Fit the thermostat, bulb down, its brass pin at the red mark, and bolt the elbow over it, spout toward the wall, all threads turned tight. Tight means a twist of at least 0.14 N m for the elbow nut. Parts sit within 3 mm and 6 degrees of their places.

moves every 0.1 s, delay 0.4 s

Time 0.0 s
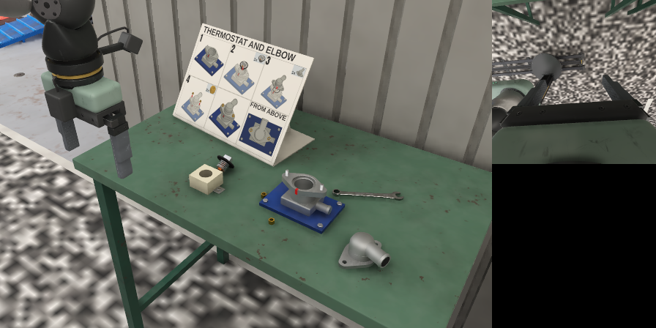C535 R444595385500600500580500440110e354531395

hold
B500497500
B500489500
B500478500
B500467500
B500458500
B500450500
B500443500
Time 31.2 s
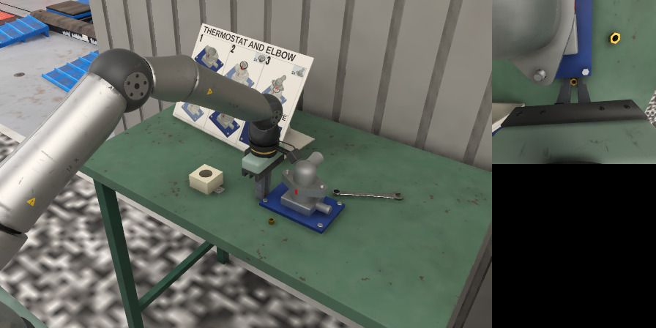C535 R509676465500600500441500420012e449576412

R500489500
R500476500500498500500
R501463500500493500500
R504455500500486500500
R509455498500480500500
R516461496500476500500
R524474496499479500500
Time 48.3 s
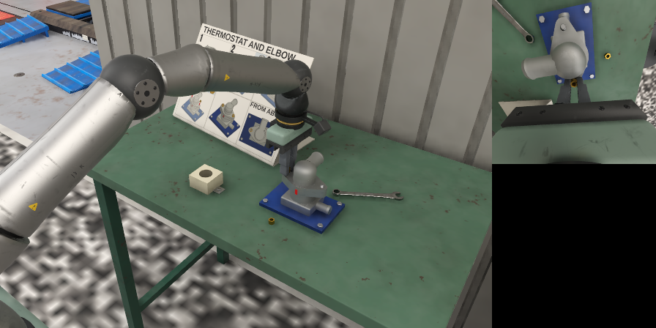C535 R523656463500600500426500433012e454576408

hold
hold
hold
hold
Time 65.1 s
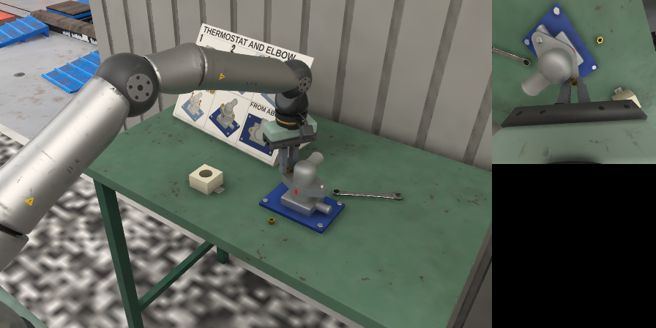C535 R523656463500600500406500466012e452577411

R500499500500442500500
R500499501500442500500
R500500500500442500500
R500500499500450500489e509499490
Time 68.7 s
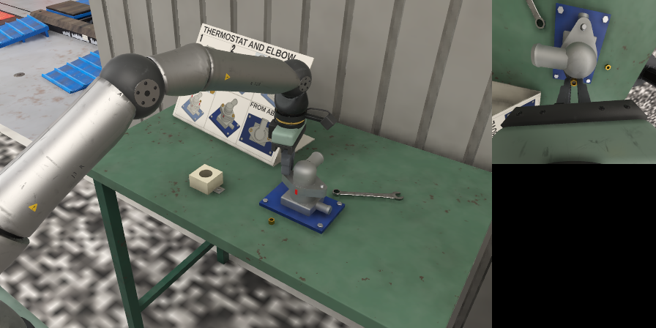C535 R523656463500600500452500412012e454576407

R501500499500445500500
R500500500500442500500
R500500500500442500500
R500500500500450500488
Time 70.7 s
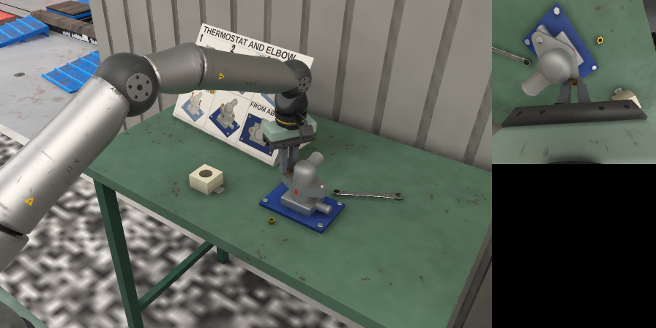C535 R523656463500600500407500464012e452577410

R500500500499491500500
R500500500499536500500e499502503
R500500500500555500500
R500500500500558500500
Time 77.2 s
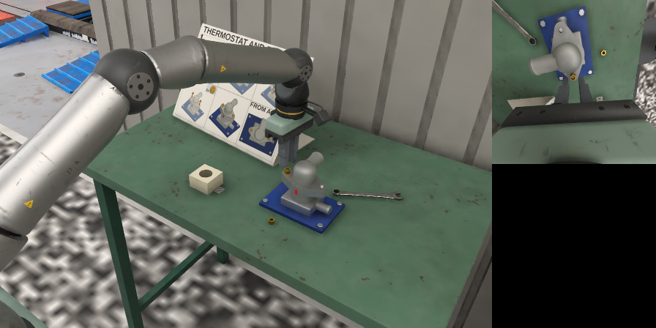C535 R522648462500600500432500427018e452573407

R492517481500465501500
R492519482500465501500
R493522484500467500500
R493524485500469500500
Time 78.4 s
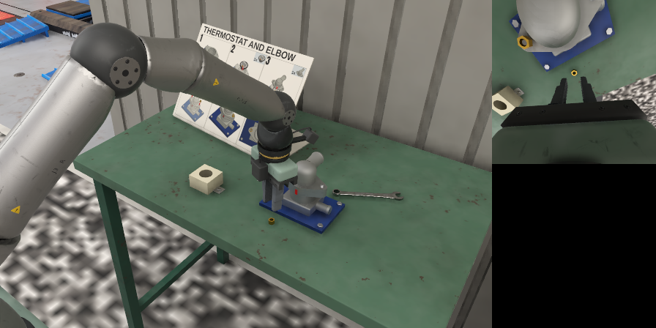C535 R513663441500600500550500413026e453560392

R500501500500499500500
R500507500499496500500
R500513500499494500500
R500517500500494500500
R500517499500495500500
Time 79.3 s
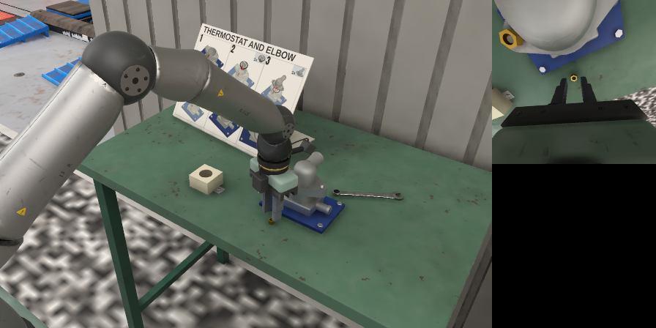C535 R513671441500600499556499417026e455563393

hold
hold
R500500500500500500481
hold
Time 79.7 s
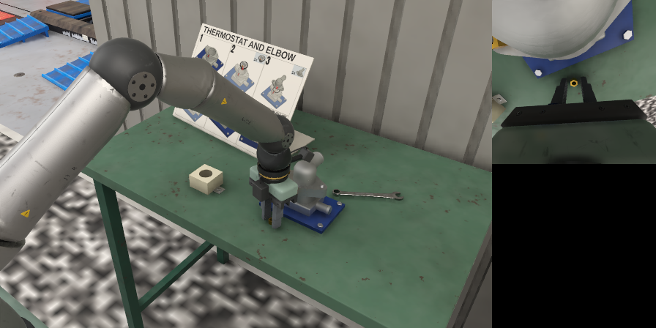C535 R513676441500600499559499419026e457565394

hold
hold
hold
hold
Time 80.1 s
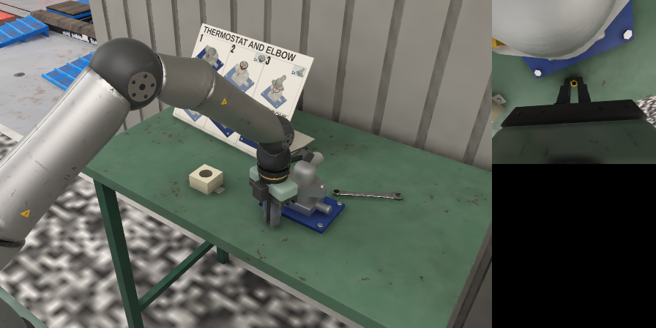C535 R513676441500600499559499419012e457565394

R500490500
R500478500
R500463500501503500500
R501453500500507500500
R504448501500512500500
R507449503500516500500
R514452504500518500500
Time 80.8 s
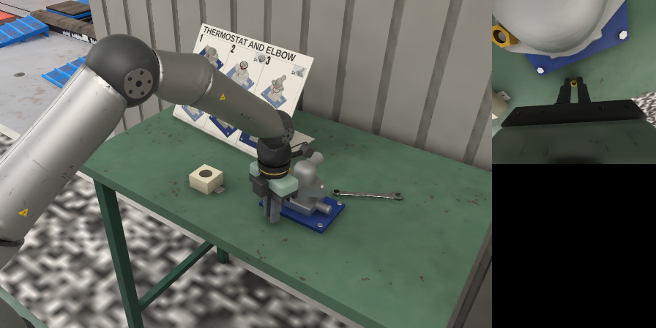C535 R513672441500600499559499419012e455563393

R521457506500519500500
R529463508500520500500
R534469510500520500500
R537480511500519500500
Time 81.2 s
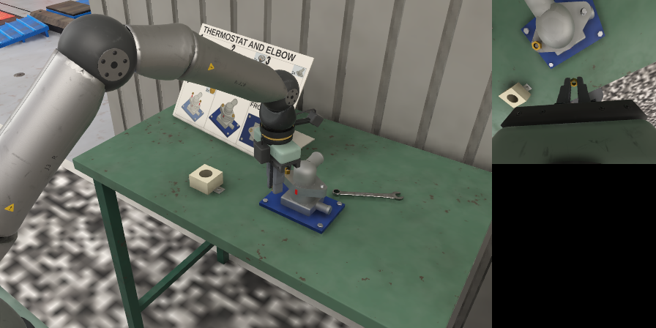C535 R515650441500600500544500410012e449555390

R539492512500517500500
R533513509500516500500
R522535506501516500500
R512543503501513500500
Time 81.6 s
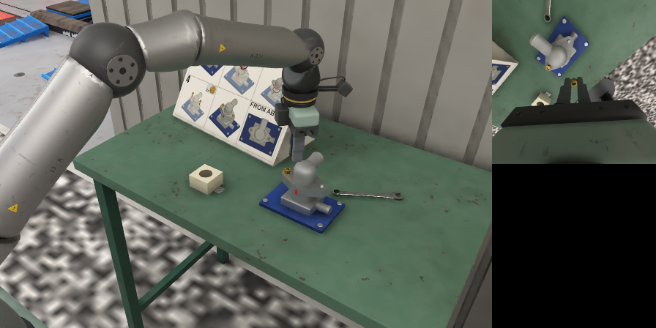C535 R527632445500600500515500401012e453561393

R505542502500509499500
R501533501500505499500
R500521500
R500511499
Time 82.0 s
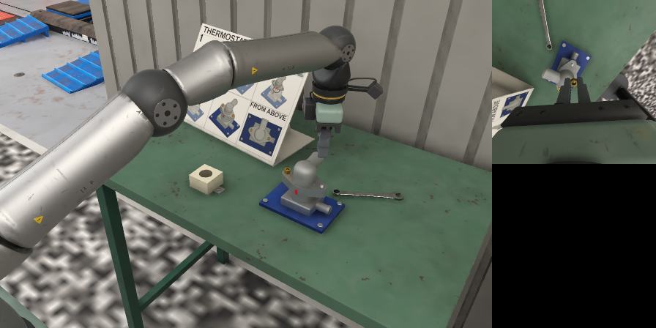C535 R540637448500600500489500401012e465580398

R500504500500500500500
hold
hold
R500504500
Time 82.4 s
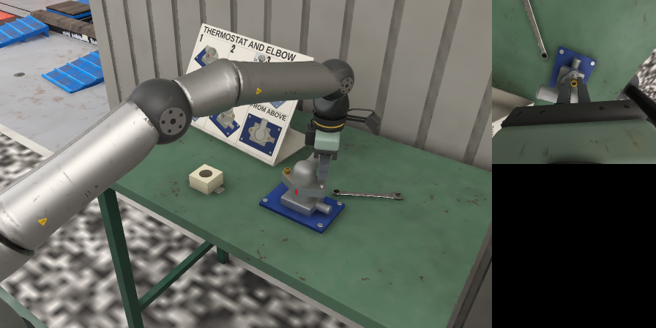C535 R541650449500600500480500402012e466583400

R500508500
R500509500500501501500
R500506500
R500503499500500500500
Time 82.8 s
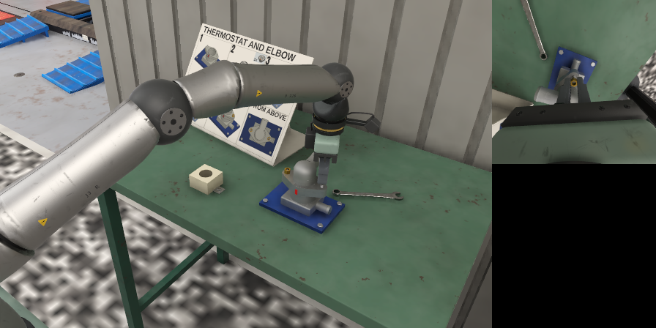C535 R541652449500600500480500402012e466583400

hold
hold
R500503500500519500500
R500503500499539500500
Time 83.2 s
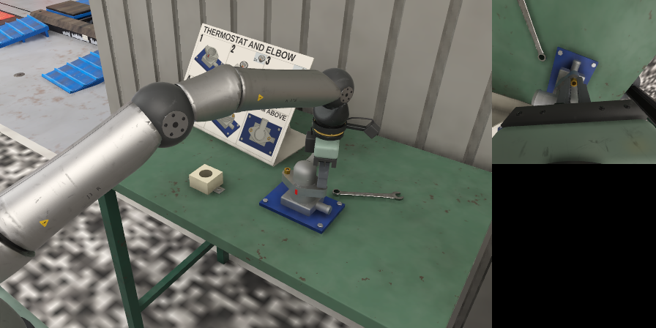C535 R541655449500600500480500402012e466584400

R500502499499545500500
R500502499500546500500
R500502499500546500500
R500502499499539500510
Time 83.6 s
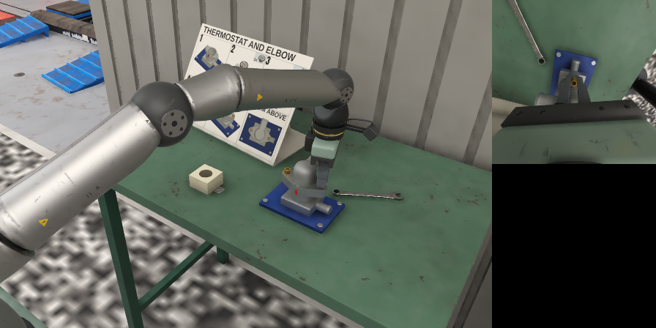C535 R541655449500600500461500408012e466584400

R500503499499502500506
R500501500500462500500
R500499500501445500500
R500500500501442500500
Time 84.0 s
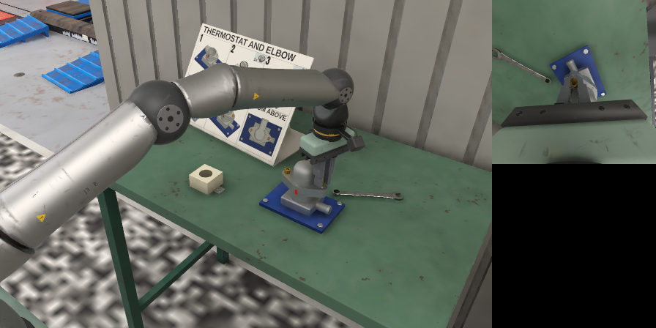C535 R541655449500600500415500447012e465585402

R500500500500442500500
R500500500500450500488
R500500500500491500500
R500501500500536500500
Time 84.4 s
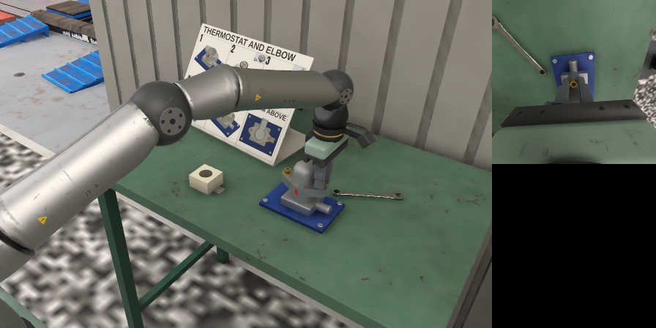C535 R541656449500600500449500414018e465584401

R500501500500555500500
R500500499500558500500
R500500499500559500500
R500500499500550500510
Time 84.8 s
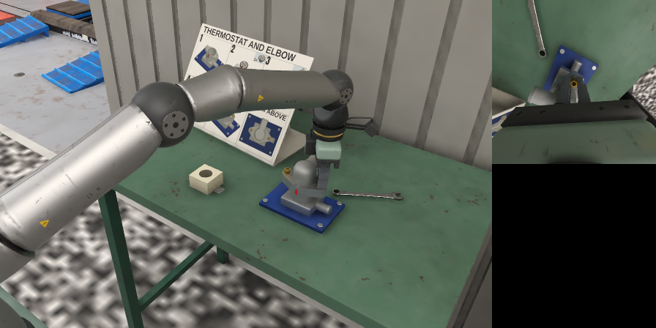C535 R541656449500600500483500401012e466584400

R500500499500508500506
R500501499500465500500
R500500500500445500500
R500500500500441500500
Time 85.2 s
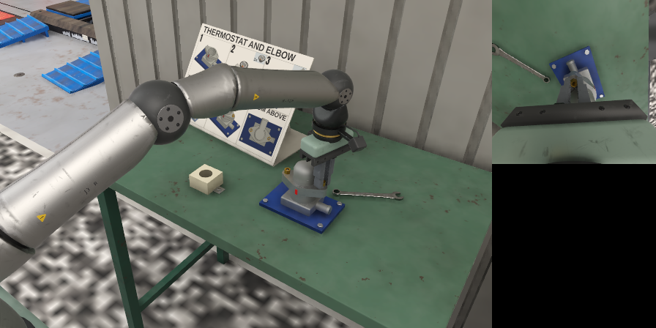C535 R541656449500600500413500450012e465585402

R500500500500442500500
R500500500500450500489
R500500500500491500500
R500500500500536500500
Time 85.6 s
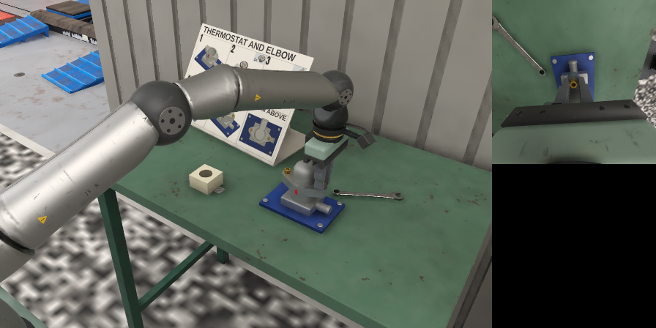C535 R541656449500600500449500414018e465584401

R500500500500555500500
R500500500500559500500
R500500499500559500500
R500500499500550500510
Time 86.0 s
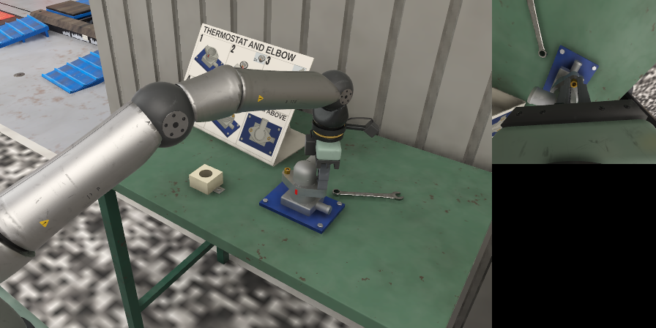C535 R541656449500600500483500401012e466584400

R500500499500509500506
R500500500500464500500
R500500500500445500500
R500500500500442500500
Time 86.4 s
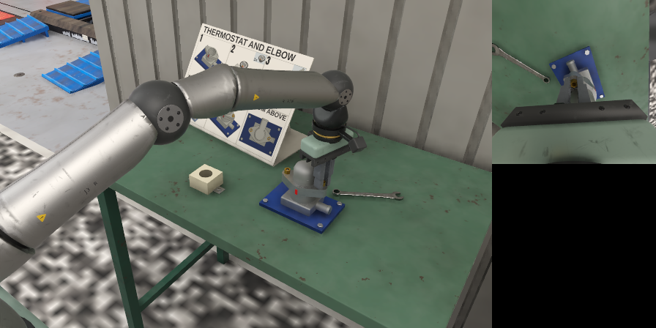C535 R541656449500600500413500450012e465585403

R500500500500442500500
R500501501500449500488
R500501500500491500500
R500500500500536500500
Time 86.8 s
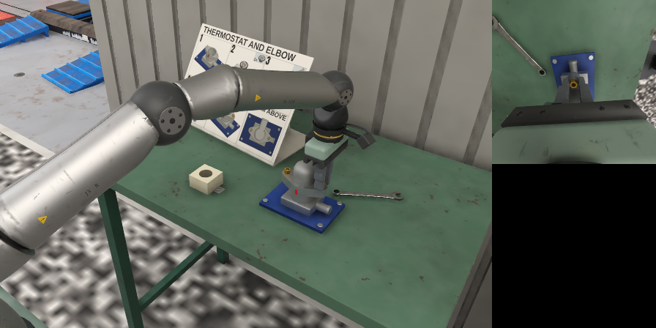C535 R541656449500600500448500414018e465584402

R500500500500555500500
R500500500500558500500
R500500499500558500500
R500500499500554500500
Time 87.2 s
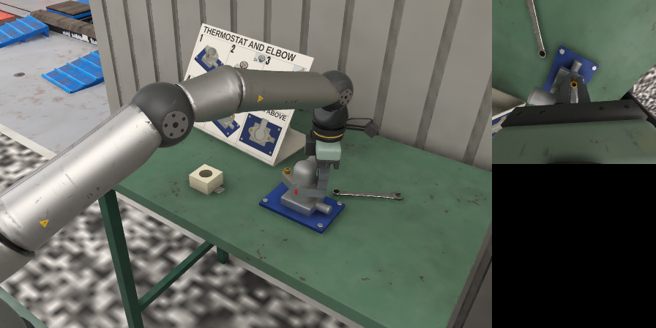C535 R541656449500600500483500401012e466584400

R500500499500534500500
hold
hold
R500500499500500500500
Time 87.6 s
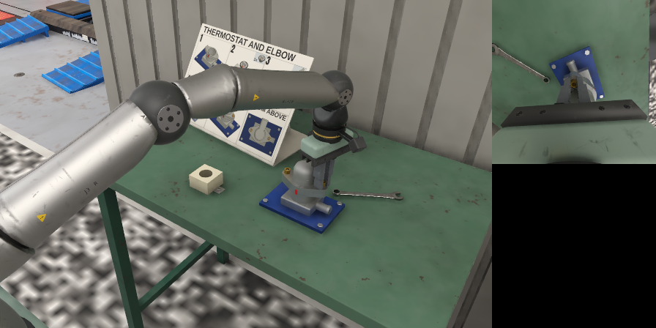C535 R541656449500600500413500450012e465585403

hold
R500500499500496500510
R500500499500475500506
R500500499500452500500
R500500500500443500500
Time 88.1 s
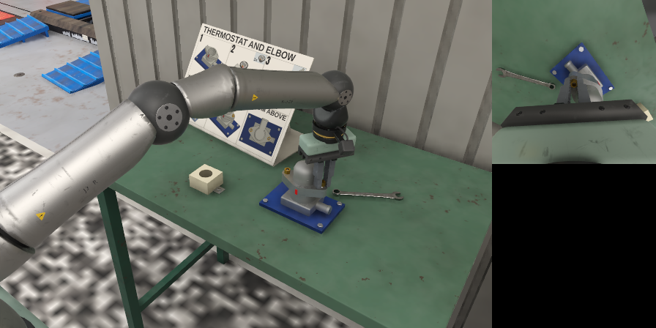C535 R541656449500600500405500469012e464585404

R500500500500442500500
R500500500500442500500
R500500500500449500489
R500500500500491500500
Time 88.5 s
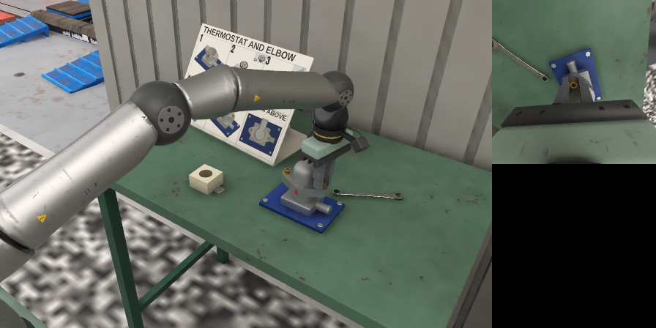C535 R541656449500600500431500428018e465585402

R500500500500536500500
R500500500500555500500
R500500500500558500500
R500500499500559500500
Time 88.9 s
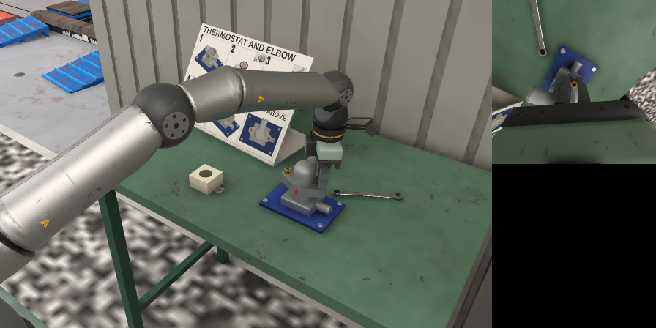C535 R541656449500600500498500400012e467584400

R500500499500550500510
R500500499499508500506
R500500500500464500500
R500500501500446500500
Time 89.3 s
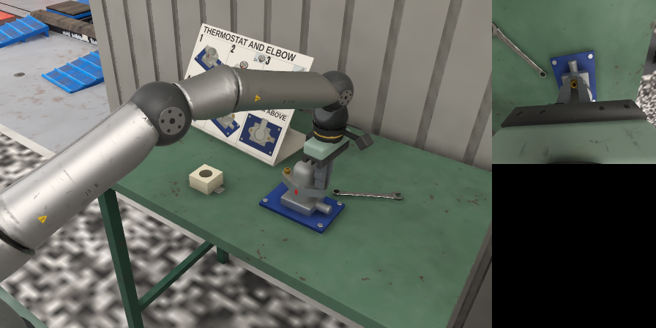C535 R541656449500600500434500425012e465585402

R500499500500442500500
R500500500500442500500
R500500500500450500488
R500500500500491500500
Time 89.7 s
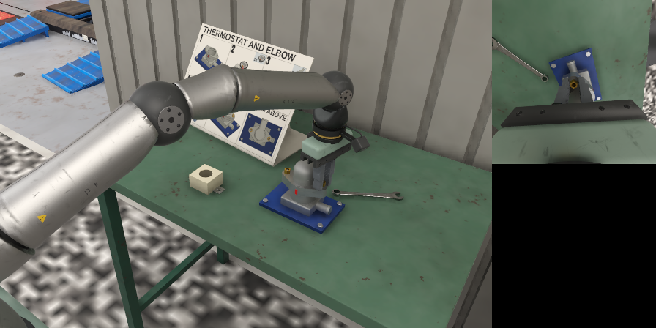C535 R541656449500600500431500428018e465585402

R500500500500535500500
R500500500500555500500
R500500500500559500500
R500500499500559500500
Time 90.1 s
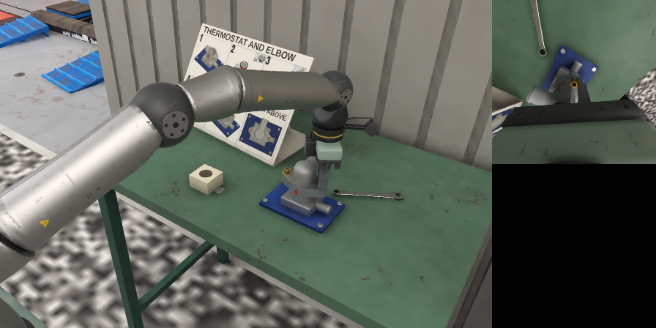C535 R541656449500600500498500400012e466584400

R500500499500550500510
R500500499500508500506
R500499500500464500500
R500500500500445500500
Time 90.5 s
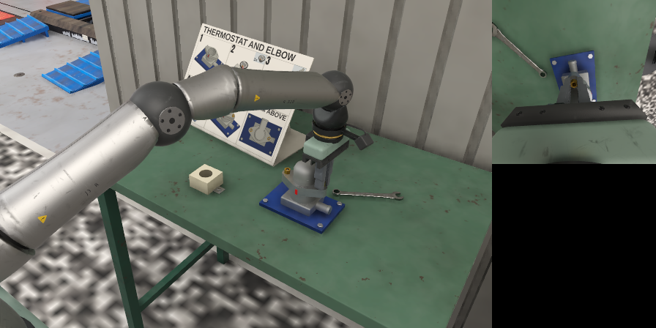C535 R541656449500600500434500425012e465585402

R500500500500442500500
R500500500500442500500
R500500500500450500489
R500500500500491500500e503500496
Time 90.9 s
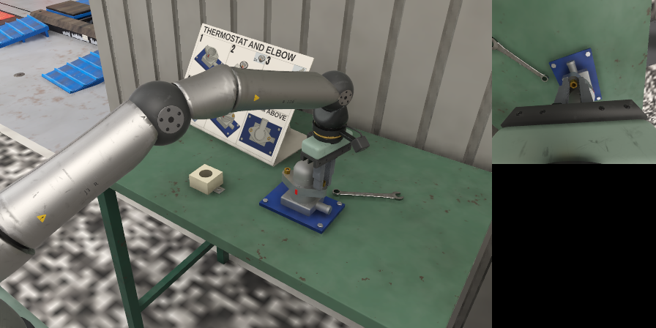C535 R541656449500600500431500428018e465585403

R500500500500535500500
R500500500500555500500
R500500499500559500500
R500500499500559500500
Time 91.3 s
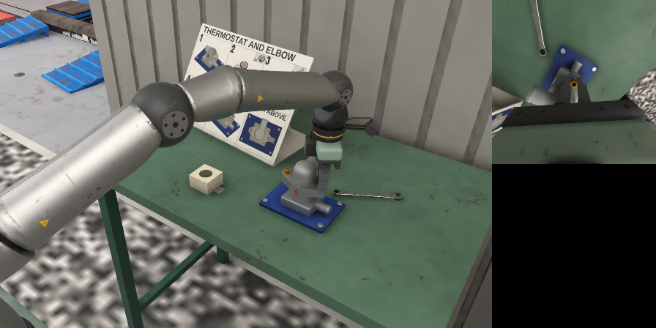C535 R541656449500600500497500400012e466584400

R500500499499550500510
R500500499499508500506
R500500499500464500500
R500499500500445500500
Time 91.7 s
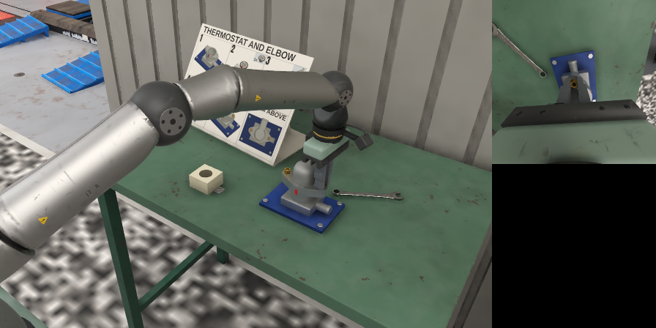C535 R541656449500600500434500425012e465584401

R500500500500442500500
R499500500500442501500
R500500500500450501488
R500500500500491500500
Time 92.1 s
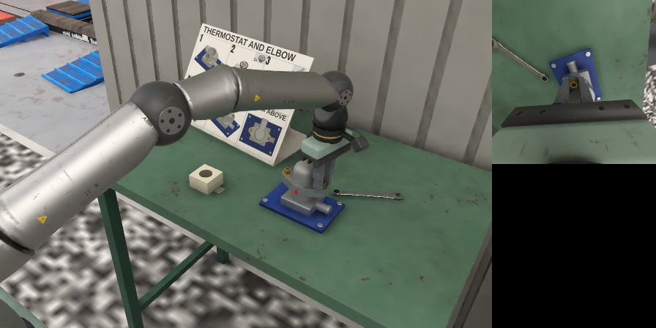C535 R541656449500600500431500428018e465585402

R500500500500536500500
R500500500500555500500
R500500500500558500500
R500500499500559500500
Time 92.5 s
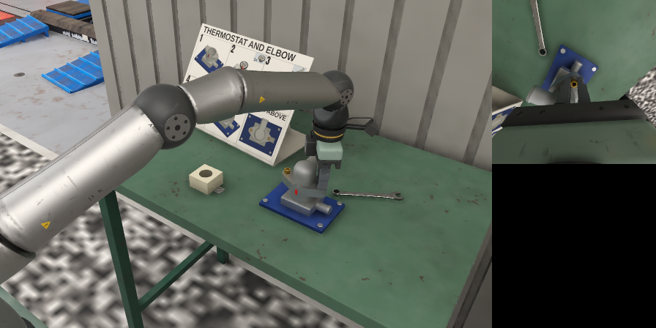C535 R541656449500600500498500400012e467585399

R500500499499555500500
R500500499499533500500
R500500499500511500500
hold
